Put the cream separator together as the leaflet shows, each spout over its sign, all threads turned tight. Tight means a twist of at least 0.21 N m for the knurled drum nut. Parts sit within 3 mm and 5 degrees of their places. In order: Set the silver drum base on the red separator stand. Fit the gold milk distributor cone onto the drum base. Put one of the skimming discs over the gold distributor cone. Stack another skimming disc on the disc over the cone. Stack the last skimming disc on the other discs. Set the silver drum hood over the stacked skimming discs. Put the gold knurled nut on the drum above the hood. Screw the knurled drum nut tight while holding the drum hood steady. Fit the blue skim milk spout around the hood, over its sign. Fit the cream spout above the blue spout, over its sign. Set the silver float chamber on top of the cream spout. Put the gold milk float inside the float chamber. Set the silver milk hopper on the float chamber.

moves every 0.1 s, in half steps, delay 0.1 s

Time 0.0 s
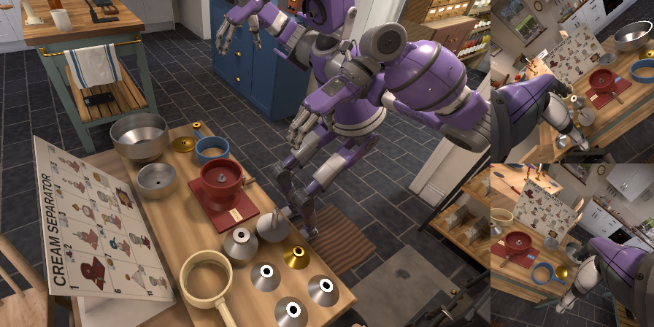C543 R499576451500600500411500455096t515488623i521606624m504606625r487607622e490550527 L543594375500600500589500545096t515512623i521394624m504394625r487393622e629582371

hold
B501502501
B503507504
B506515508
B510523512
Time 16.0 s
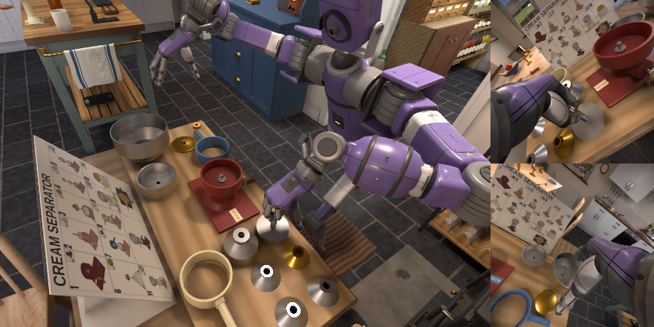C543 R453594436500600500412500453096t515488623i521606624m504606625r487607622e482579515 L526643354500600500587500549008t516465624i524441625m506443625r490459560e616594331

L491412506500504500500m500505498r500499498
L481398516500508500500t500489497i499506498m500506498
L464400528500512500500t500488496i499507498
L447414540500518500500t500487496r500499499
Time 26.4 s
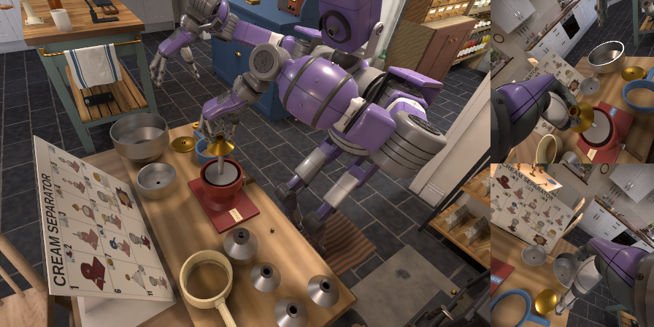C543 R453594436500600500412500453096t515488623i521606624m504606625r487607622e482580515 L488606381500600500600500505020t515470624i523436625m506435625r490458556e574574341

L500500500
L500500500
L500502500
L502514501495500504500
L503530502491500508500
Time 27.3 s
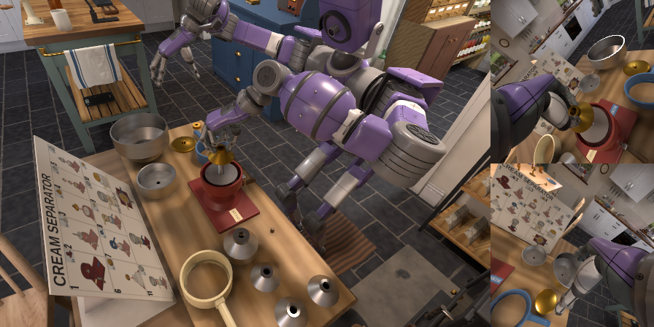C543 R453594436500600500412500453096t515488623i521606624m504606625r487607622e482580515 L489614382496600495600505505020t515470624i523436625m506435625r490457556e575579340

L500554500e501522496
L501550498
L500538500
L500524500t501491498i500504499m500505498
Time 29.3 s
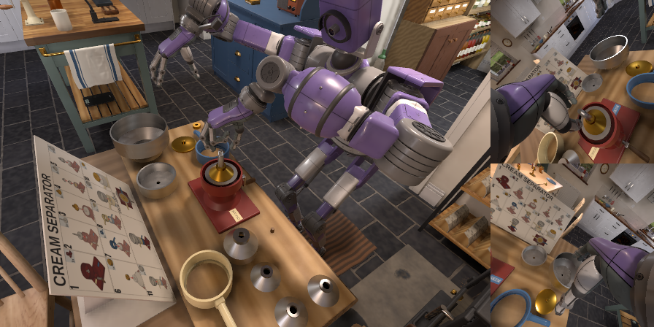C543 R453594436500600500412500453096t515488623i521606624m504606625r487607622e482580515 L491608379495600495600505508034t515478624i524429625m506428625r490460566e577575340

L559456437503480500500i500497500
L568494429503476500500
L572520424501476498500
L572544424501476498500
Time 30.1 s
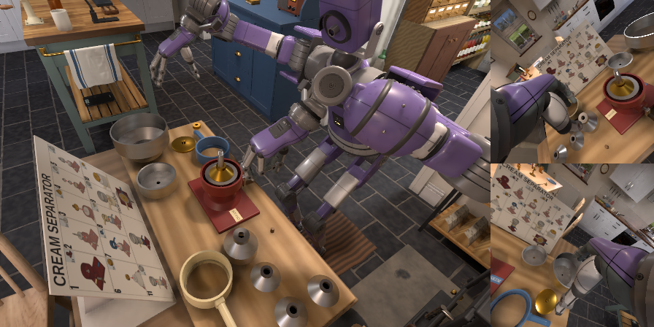C543 R453594436500600500412500453096t515488623i521606624m504606625r487607622e482580515 L517608353498600497593503537040t515480624i524425625m506425625r490460566e607579332

L565564433501478498500
L566564432501478498500
L565562433503478500500
L565564433503476500500
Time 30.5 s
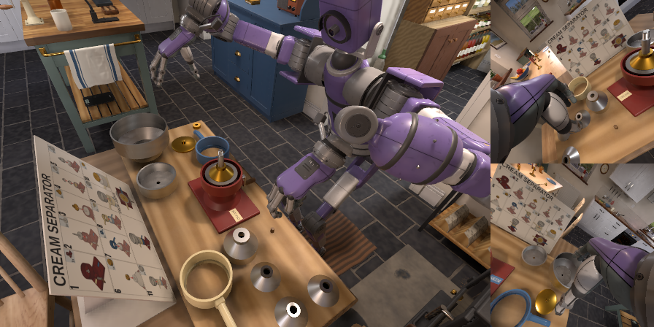C543 R453594436500600500412500453096t515488623i521606624m504606625r487607622e482580515 L530621339499600498586502551040t515480624i524425625m506425625r490460566e624588333

L566564432501476498500
L566564432501478498500
L565562433501478498500
L558562439501480498500
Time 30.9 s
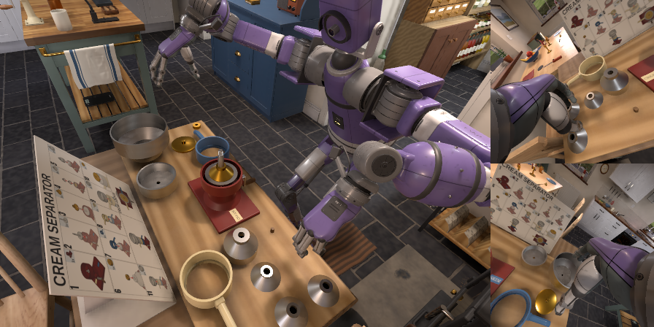C543 R453594436500600500412500453096t515488623i521606624m504606625r487607622e482580515 L543634325500600499576501565040t515480624i524425625m506425625r490460566e638593337

L550562447500482500500
L534558465500488500500
L518552483
L505530496
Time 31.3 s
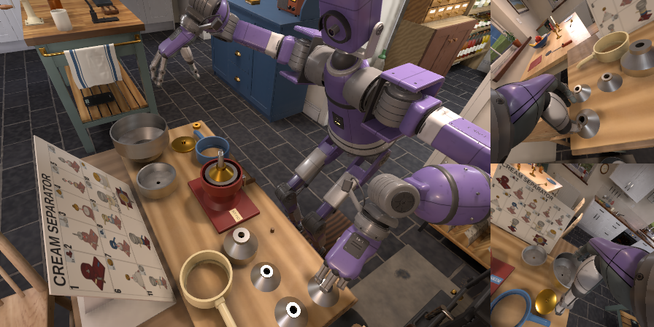C543 R453594436500600500412500453096t515488623i521606624m504606625r487607622e482580515 L554647314500600500568500574040t515480624i524425625m506425625r490460566e646594341

L500512500
hold
hold
hold
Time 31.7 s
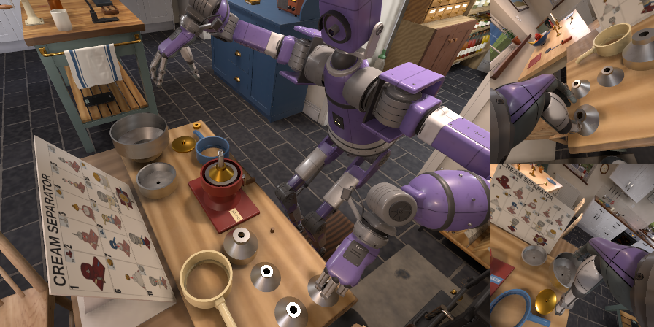C543 R453594436500600500412500453096t515488623i521606624m504606625r487607622e482580515 L554651314500600500567500574040t515480624i524425625m506425625r490460566e646595341

hold
L498498499
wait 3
L500516500
L500532500
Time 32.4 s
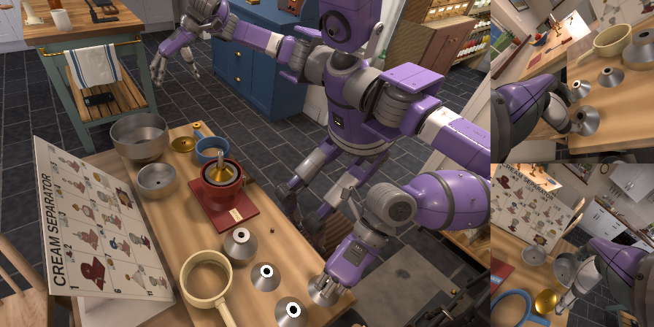C543 R453594436500600500412500453096t515488623i521606624m504606625r487607622e482580515 L554651314500600500567500574040t515480624i524425625m506425625r490460566e646595341

L500534500
L502526501t500496500i500503500m500503500
L500516500t500494500i500505500m500505500
L500508500i500505500
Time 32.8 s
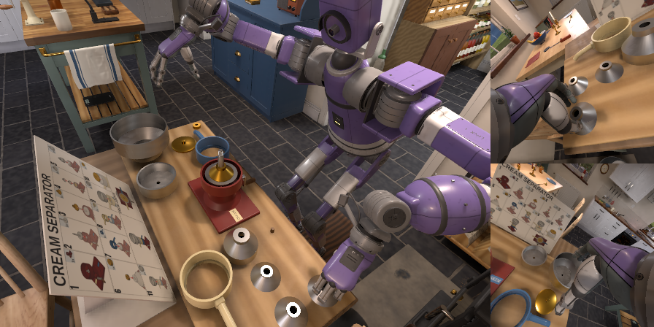C543 R453594436500600500412500453096t515488623i521606624m504606625r487607622e482580515 L554657314500600500567500574039t515480624i524426625m506426625r490460566e645595341

Lt500495500i500505500m500505500
Lt500496500i500505500m500505500
Lt500496500i500505500m500505500
Lt500498500i500505500m501500500
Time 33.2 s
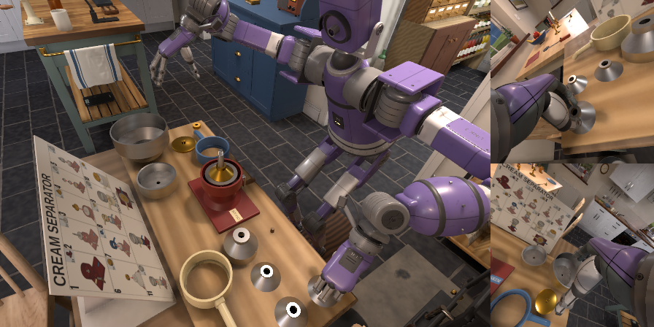C543 R453594436500600500412500453096t515488623i521606624m504606625r487607622e482580515 L554658314500600500567500574027t515474625i524432625m506432625r490460566e645596341

Lt500500499i500506500m500499500
Lt500494499i500502499m500503499
Lt501489497i499503498m500505498r500500497
Lt501491498i499501499m500504499
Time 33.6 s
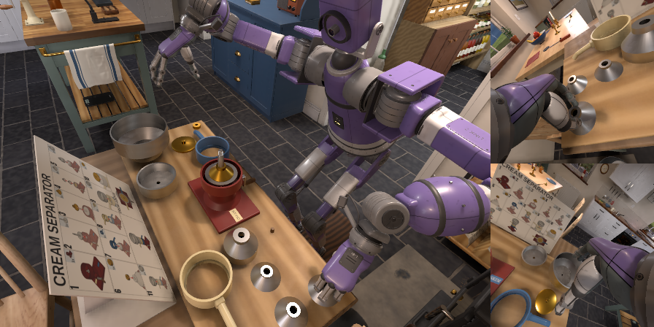C543 R453594436500600500412500453096t515488623i521606624m504606625r487607622e482580515 L554658314500600500567500574025t515475624i524436626m506433625r490460566e645596341

Lr500500497
Lt501492499i499503500m500504499r500500497
Lt501491498i499505499m500505498
Lr500500497
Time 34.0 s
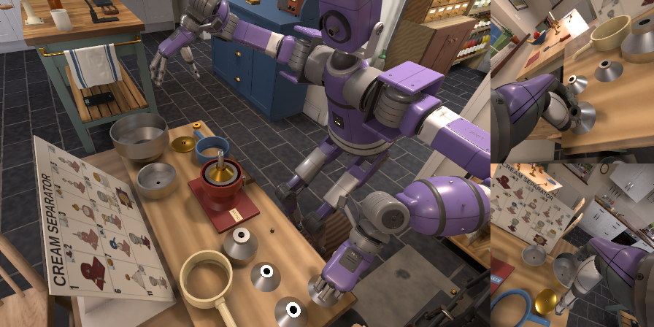C543 R453594436500600500412500453096t515488623i521606624m504606625r487607622e482580515 L554657314500600500567500574024t515472624i524435626m506433625r490460562e645595341

Lr500500497
L500498500
L500492500m500504499r500499497
L499470502
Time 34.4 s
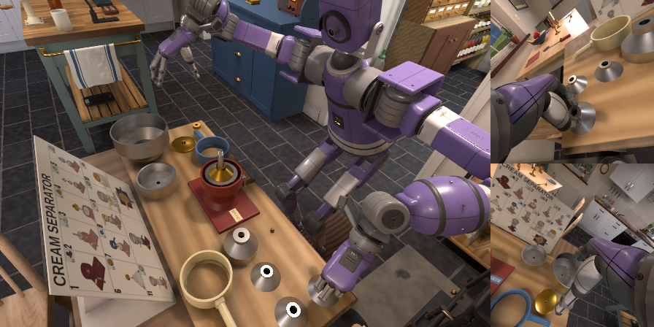C543 R453594436500600500412500453096t515488623i521606624m504606625r487607622e482580515 L554657314500600500567500574023t515472624i524435626m506434625r490460558e645595341

L492444507500502500500
L478424523500506500500r500499499
L461418538500512500500
L445428556500518500500
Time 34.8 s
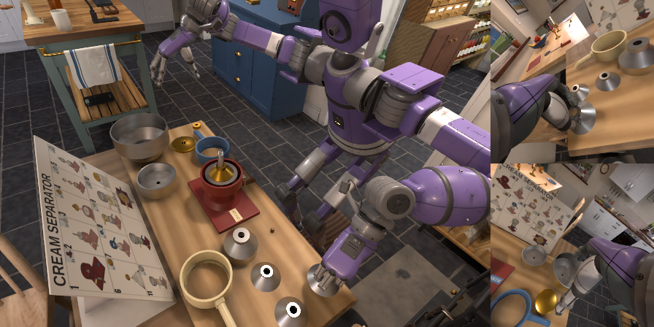C543 R453594436500600500412500453096t515488623i521606624m504606625r487607622e482580515 L551645317500600500569500572023t515472624i524435626m507434625r490458556e645595341

Re501500498 L437442565500522500500e446484475
L430450570500524500500
L430450570500524500500
L429452575501524498500
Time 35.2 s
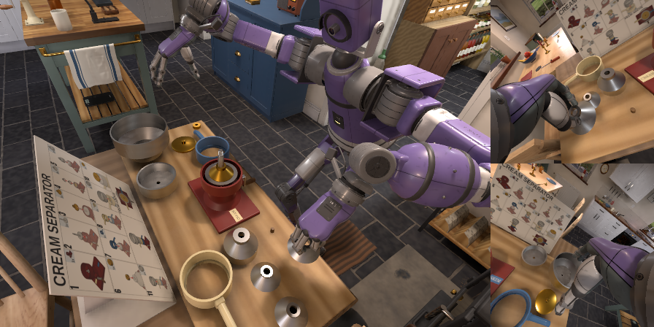C543 R453594436500600500412500453096t515488623i521606624m504606625r487607622e482580515 L538633330500600500580500560023t515472624i524435626m507434625r490458556e635592336

Re500502500 L429450572500524500500e422474481
L429450572502524501500e420470487
L430452570502524501500e418468493
L432452571500524500500
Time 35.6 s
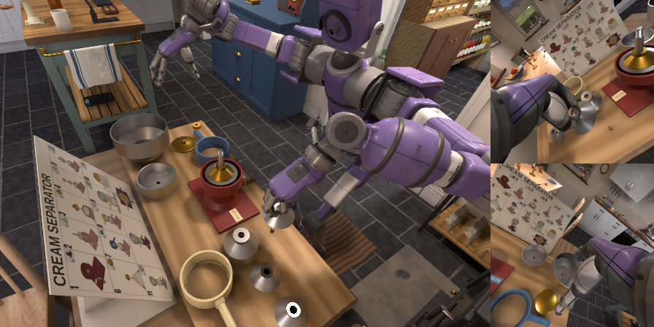C543 R453594436500600500412500453096t515488623i521606624m504606625r487607622e482580515 L524623345500600500589500546023t515472624i524435626m507434625r490458556e619587332

L430450570500524500500
L429450572502524501500
L432454571502524501500
L431452573500524500500e414464521
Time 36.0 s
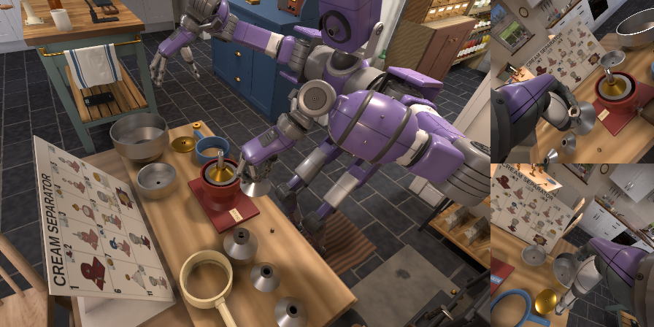C543 R453594436500600500412500453096t515488623i521606624m504606625r487607622e482580515 L509613360500600500595500530023t515472624i524435626m507434625r490458556e601581332

L430452570499524502500
L431452569499524502500
L435456567502522501500
L450474553502516501500
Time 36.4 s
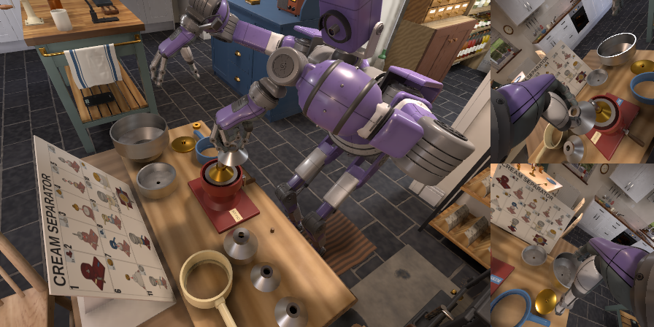C543 R453594436500600500412500453096t515488623i521606624m504606625r487607622e482580515 L495603375500600500599500513023t515472624i524435626m507434625r490458556e583574338

L464496538500512503500
L481522518499508502500
L494534505e496510499
L499526502
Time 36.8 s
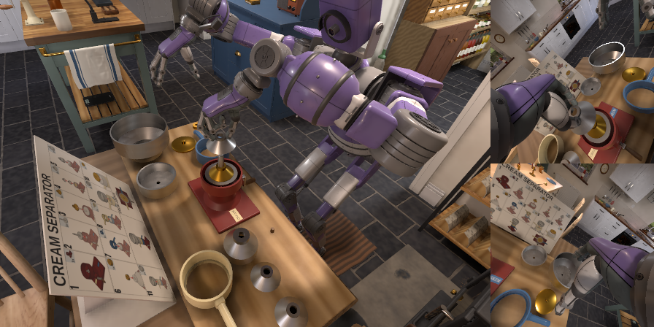C543 R453594436500600500412500453096t515488623i521606624m504606625r487607622e482580515 L488604381500600500600500505023t515472624i524435626m507434625r490458556e574573342

hold
L500502500
hold
hold
hold
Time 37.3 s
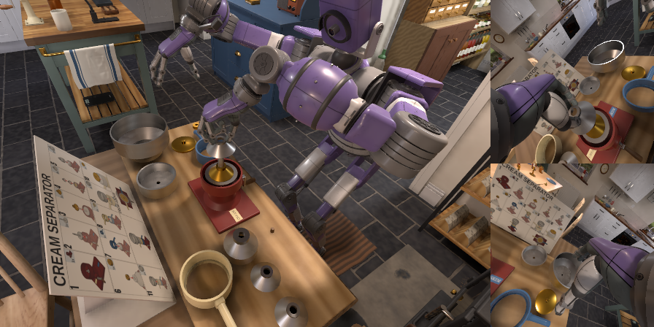C543 R453594436500600500412500453096t515488623i521606624m504606625r487607622e482580515 L488606382500600500600500505023t515472624i524435626m507434625r490458556e574574341

L500518500495500504500
L502536501491500506500
L502554501492500504500
L500560500496500502500
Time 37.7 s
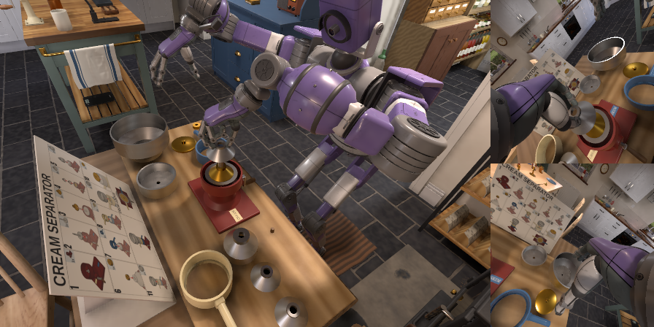C543 R453594436500600500412500453096t515488623i521606624m504606625r487607622e482580515 L488611381497600496600503505023t515472624i524435626m507434625r490458556e574576341

L500562500
L500558500e501522496
L500546500
L500534500t501494499i500504499m500503500r500499500
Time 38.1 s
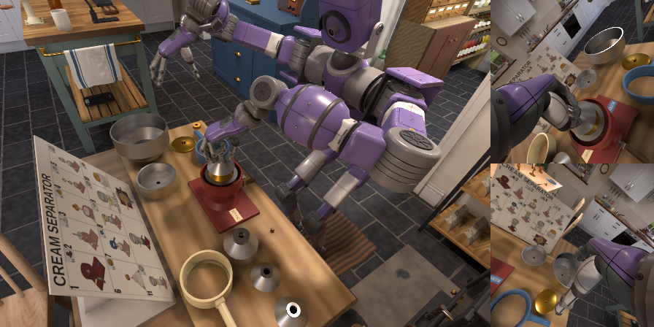C543 R453594436500600500412500453096t515488623i521606624m504606625r487607622e482580515 L488623381497600495600503505023t515472624i524435626m507434625r490458556e575581339

L500516500t500498500i500501500m500501500
L500506500t500501500i500499500m500499500r500501500
L500502500t500501500i500498500r500501500
Lt500502500i500498500m500498500
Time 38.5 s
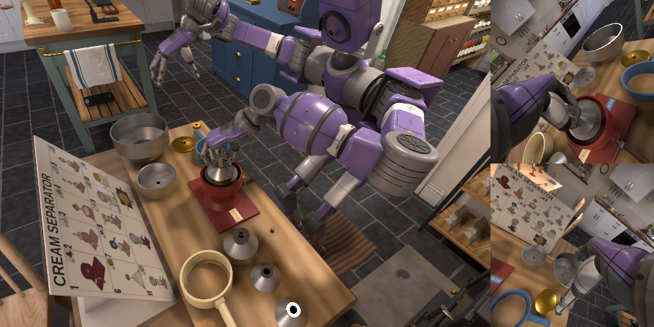C543 R453594436500600500412500453096t515488623i521606624m504606625r487607622e482580515 L488626381497600495600504505025t515474625i524434626m507433625r490458556e575583339

Lt500502500i500497500m500497500
Lt500504500i500496500m500496500
Li500496500r500501503
Lr500501505
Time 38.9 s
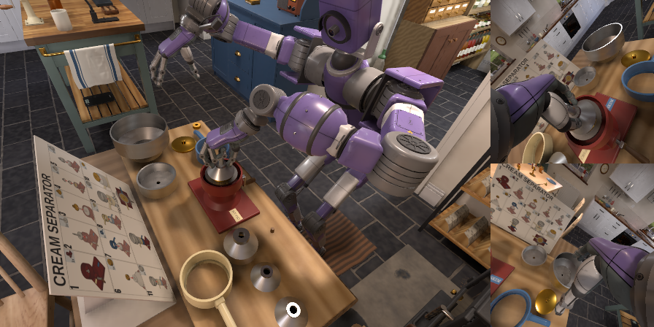C543 R453594436500600500412500453096t515488623i521606624m504606625r487607622e482580515 L488626381497600495600503505031t515476625i524430626m507430625r490458556e575584339

L500496500r500502506
L500472500r500501506
L502444497r500500505
L507422488500496500500
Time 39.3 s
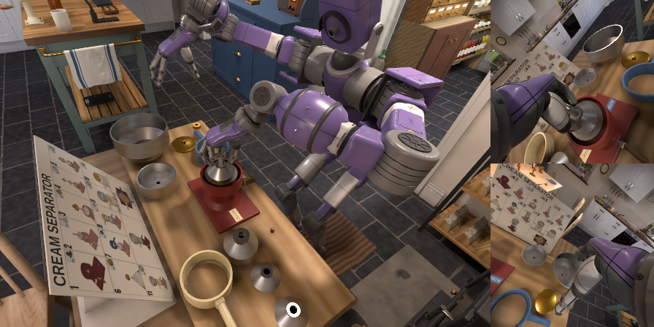C543 R453594436500600500412500453096t515488623i521606624m504606625r487607622e482580515 L488623381497600495600503505034t515478625i524429626m507429625r490460563e575583339

L514414475500494500500t500502500i500498500m500498500e520458500
L524428458500488500500t500503500i500497500m500497500r500500501e536466492
L533458440500486500500e546486485
L543496422501482498500e558504479
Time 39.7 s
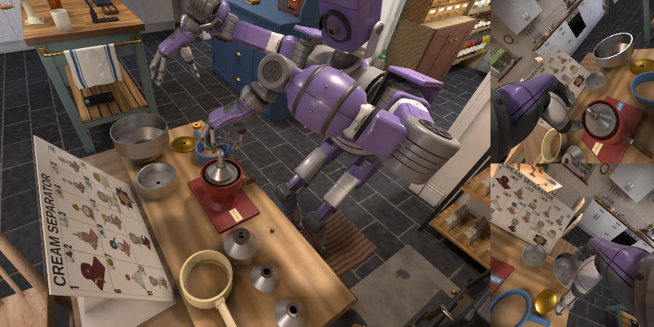C543 R453594436500600500412500453096t515488623i521606624m504606625r487607622e482580515 L492608375497600495599504511038t515480625i524426626m507426625r490460566e579575339

L549520412503478500500
L551538408503476500500
L547546413503478500500
L546550415501480498500
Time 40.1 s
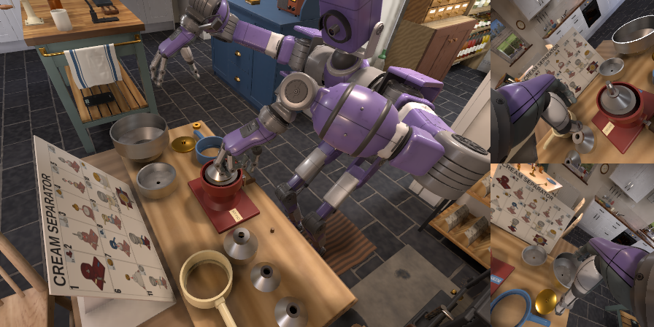C543 R453594436500600500412500453096t515488623i521606624m504606625r487607622e482580515 L502612357498600496597503526040t515481624i524426626m507426625r490460566e592579334

L546550415501480498500
L549550412501478498500e565522493
L549550412501478498500
L547550413500478500500
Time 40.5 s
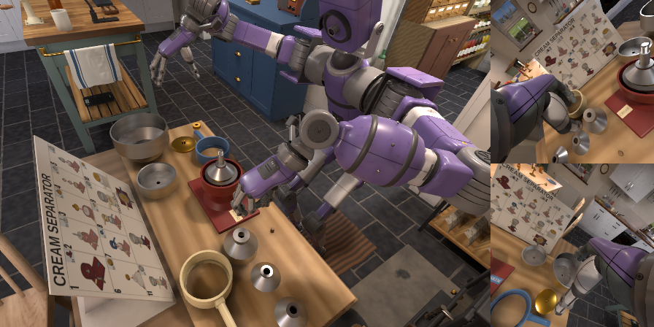C543 R453594436500600500412499453096t515488623i521606624m504606625r487607622e482580515 L512622339499600497592502540040t515481624i524426626m507426625r490460566e606585332

L547550413503478500500
L549550412503478500500
L549548412500478500500
L547550413500480500500
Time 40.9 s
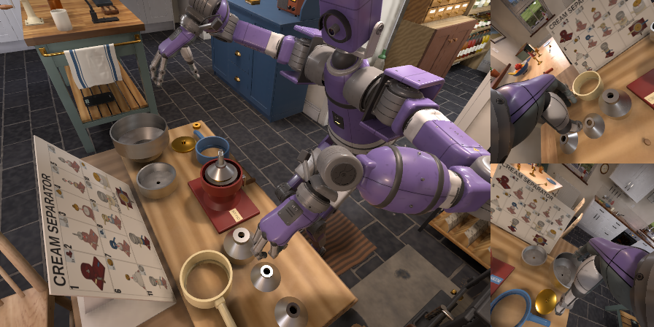C543 R453594436500600500412500453096t515488623i521606624m504606625r487607622e482580515 L522633321500600499584501554040t515481624i524426626m507426625r490460566e617590332

L546550415501480498500
L543550422501480498500
L537550433500482500500e518508503
L524550458500490500500e509502502
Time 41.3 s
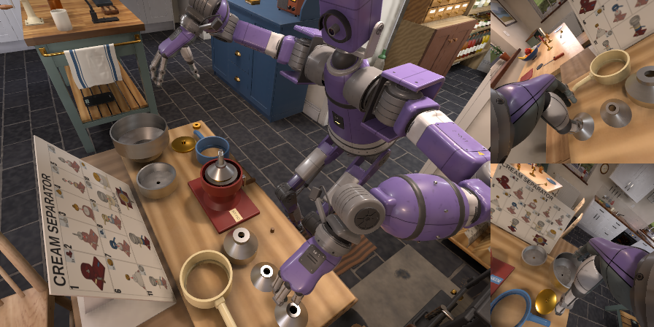C543 R453594436500600500412500453096t515488623i521606624m504606625r487607622e482580515 L531643305500600500576500565040t515481624i524426626m507426625r490460566e624594333

L511546478500496500500e506508502
L503530492500498500500e500506500
hold
hold
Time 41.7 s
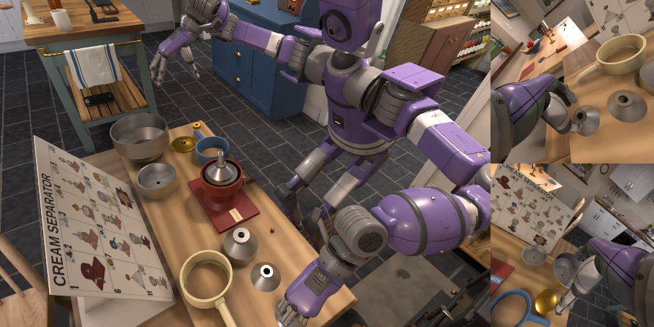C543 R453594436500600500412500453096t515488623i521606624m504606625r487607622e482580515 L533651300500600500574500568040t515481624i524426626m507426625r490460566e625595333

hold
L500516500
L500532500
L502536501
L502526501t500496500i500504500m500503500
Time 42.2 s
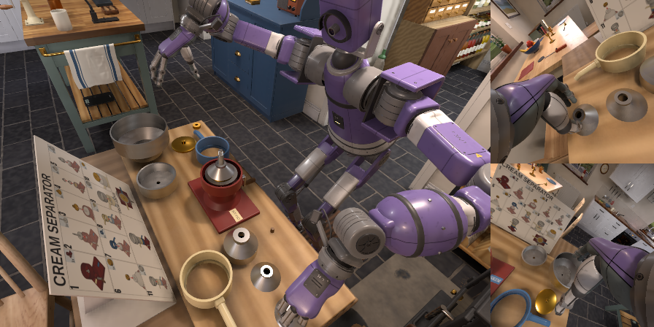C543 R453594436500600500412500453096t515488623i521606624m504606625r487607622e482580515 L533654300500600500573500568040t515481624i524426626m507426625r490460566e624596333

L500514500t500494500i500506500m500505500
L498508499t500494500i500506500
Lt500495500i500507500m500505500
Lt500495500i500507500m500505500
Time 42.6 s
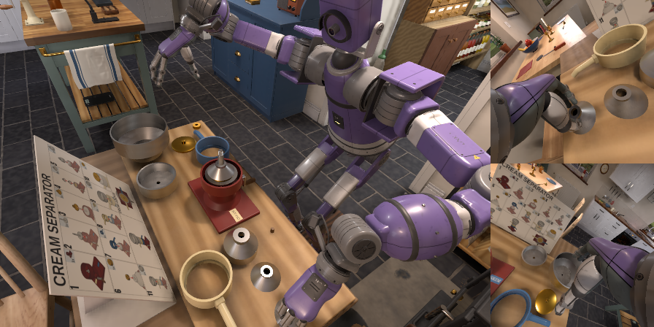C543 R453594436500600500412500453096t515488623i521606624m504606625r487607622e482580515 L533658300500600500573500568031t515476625i524431626m507430625r490460566e624597333

Li500507500m500505500
Lt500498499i499502499m500501499
Lt501492498i499503499m500502499r500500499
Lt501487496i499505498m499504498r500500497
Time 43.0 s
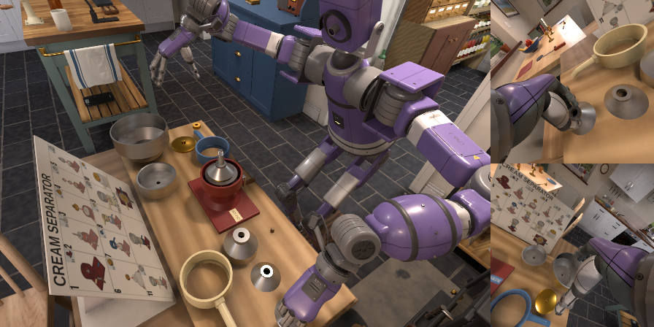C543 R453594436500600500412500453096t515488623i521606624m504606625r487607622e482580515 L533658300500600500573500568025t515474625i524436626m507433626r490460566e624597333

Lt501488497
Li499506498m500505498r500500497
Lr500500497
hold
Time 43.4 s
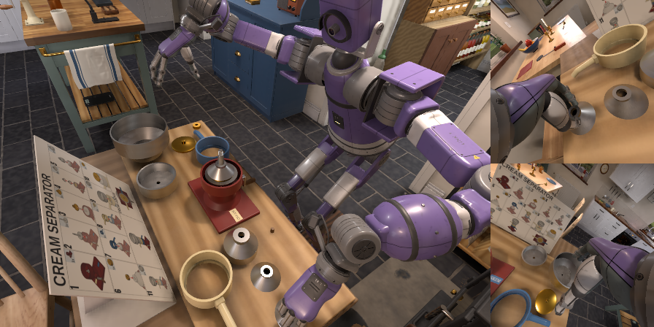C543 R453594436500600500412500453096t515488623i521606624m504606625r487607622e482580515 L533658300500600500573500568023t515472624i524436626m506433625r490460563e624597333

Lm500505499r500500497
hold
Lt502488497i499506498r500499497
L500498500t502487497r500499497
L500492503i499507498
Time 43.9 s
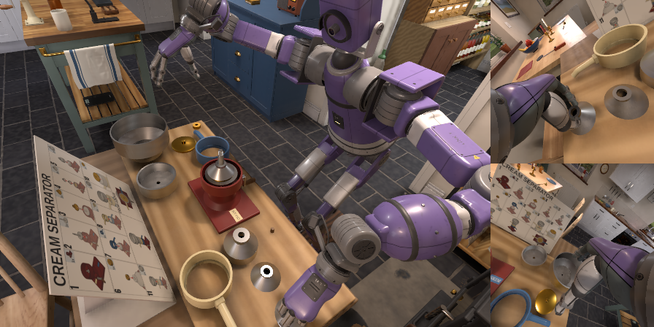C543 R453594436500600500412500453096t515488623i521606624m504606625r487607622e482580515 L533658300500600500573500568023t515473624i524436625m506434625r490459559e624597333

L499470504r500499498
L494446508500502500500m500506498
L485424524500506500500t501492498i499506499m500503499r500499499
L475420546500512500500r500499500
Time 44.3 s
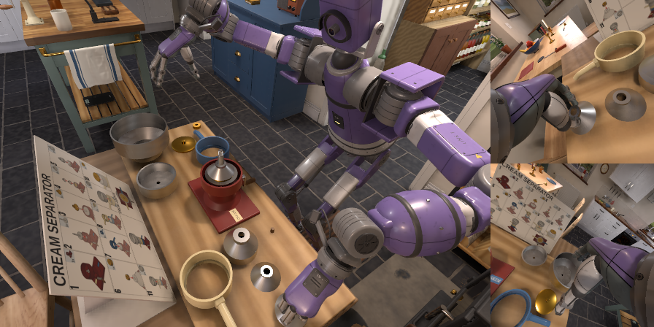C543 R453594436500600500412500453096t515488623i521606624m504606625r487607622e482580515 L533652301500600500574500568022t515472624i524436625m506434625r490458556e625595333

L464428565500516500500
L456440579500520500500e472478494
L452448584500520500500
L453450587500522500500
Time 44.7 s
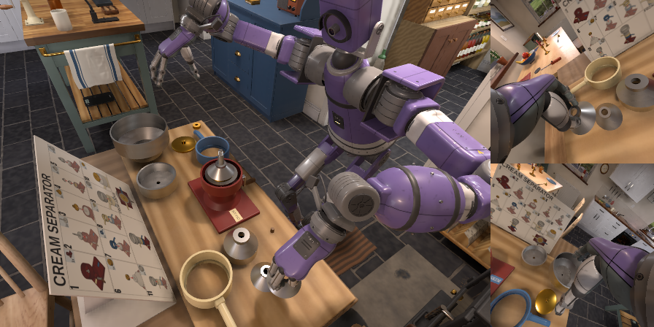C543 R453594436500600500412500453096t515488623i521606624m504606625r487607622e482580515 L526637313500600500580500559022t515472624i524436626m506434625r490457556e621592332

L453454587503522500500
L450450587502522501500
L451452586500520500500e447476500
L454452585500520500500e443470502
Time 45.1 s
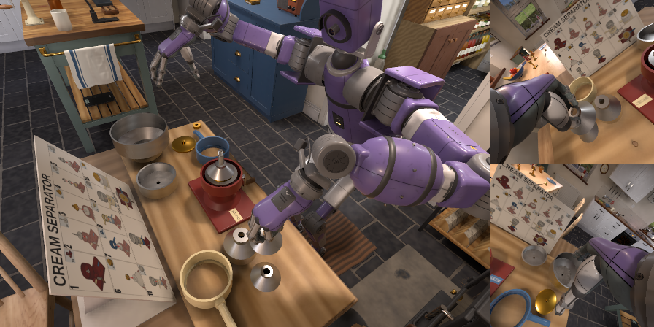C543 R453594436500600500412500453096t515488623i521606624m504606625r487607622e482580515 L516627332500600500589500546022t515472624i524436626m506434625r490457556e612588331

L453450587501522498500e442470504
L453452587501522498500e437472508
L451452586500522500500e434474511
L451450586502522501500e434472515
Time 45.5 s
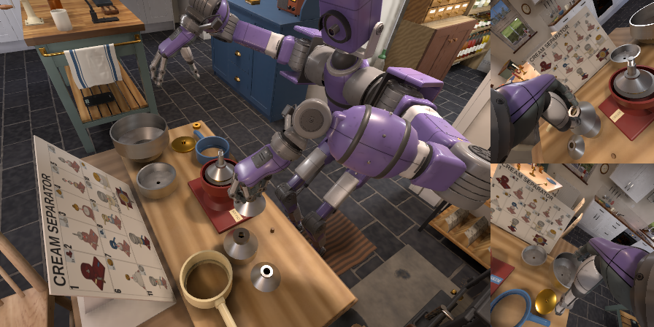C543 R453594436500600500412500453096t515488623i521606624m504606625r487607622e482580515 L506617349500600500595500532022t515472624i524436626m506434625r490457556e600582332

L451450586502522501500e436468519
L453450587500520500500
L454452585500520500500
L456458579500520500500
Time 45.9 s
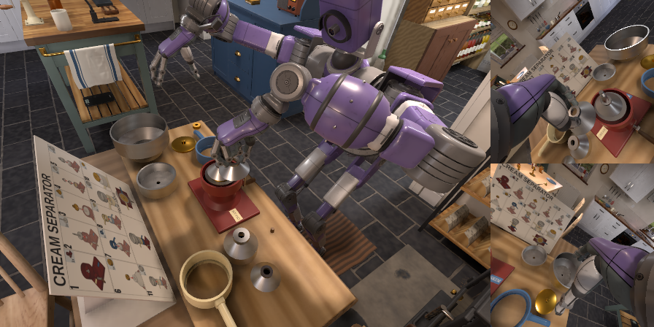C543 R453594436500600500412500453096t515488623i521606624m504606625r487607622e482580515 L496607367500600500598500518022t515472624i524436626m506434625r490457556e586576336

L465474564502516501500
L476496542500510503500
L488520523502506501500
L494534508e496510499
